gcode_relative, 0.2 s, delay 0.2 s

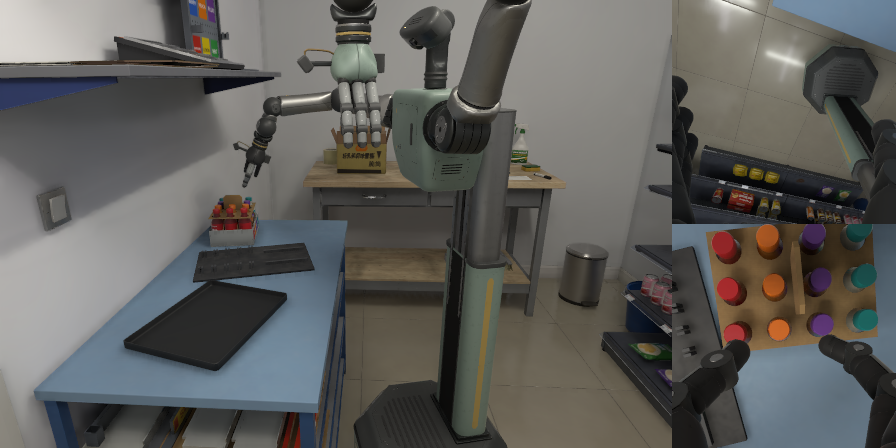R 624 -517 246, 40 -9 -91, -12 -99 4, 50, tips 0 -34 145, 23 100 131, 0 33 146, -23 99 132. L 384 455 542, 0 0 -100, 0 -100 0, 126, tips 0 76 145, 23 -74 147, 0 -74 147, -23 -74 147. Base. Camera 539 1220 636, -15 -93 -32, -99 16 -1

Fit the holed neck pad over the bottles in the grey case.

T1 G91 G1 X-13.2 Y6.3 Z6.8 A0.4 B-1.8 C0.1 S79.9
T1 M100 (thumb) 0.0 -1.9 0.0
T1 M100 (middle) 0.0 2.4 0.0
T2 G91 G1 X0.5 Y0.2 Z-0.2
